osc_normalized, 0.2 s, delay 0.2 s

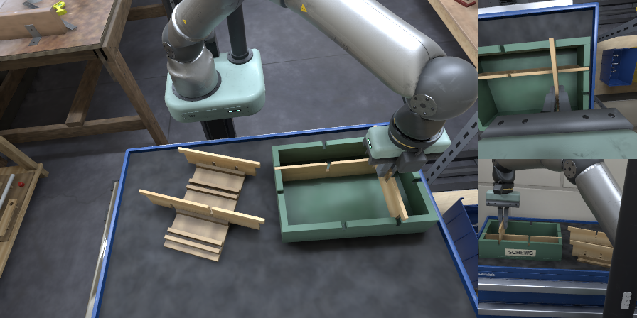R 512 415 83, -7 1 -100, 1 100 1, 5. Camera 790 181 596, -55 -7 -83, 5 99 -12

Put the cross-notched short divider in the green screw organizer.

[-0.005, -0.001, -0.078, -0.004, -0.028, 0.000, 1.00]
